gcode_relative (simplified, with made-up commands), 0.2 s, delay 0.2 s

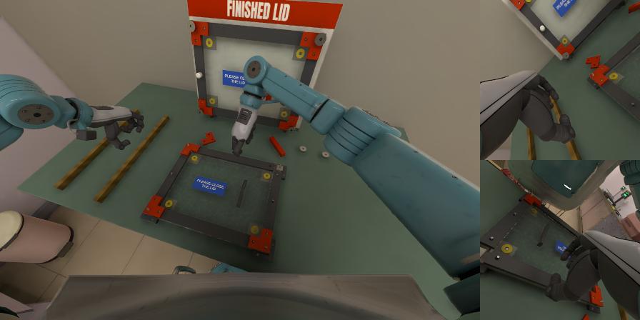R 492 -14 89, 0 0 -100, -86 51 1, 19, tips 17 24 106, 17 71 108, 6 44 74. L 492 319 139, 1 1 -100, -95 31 0, 22, tips 17 -22 106, 17 -73 108, 6 -44 74. Base. Head 0 55. Camera 159 -2 500, 57 0 -82, 0 -100 0

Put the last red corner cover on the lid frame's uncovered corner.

T1 G91 G1 X0.0 Y0.0 Z0.0 A0.0 B0.0 C0.0 S18.6
T2 G91 G1 X0.0 Y0.0 Z0.0 A0.0 B0.0 C0.0 S22.3
M100 (base) -6.5 -9.4 -2.1
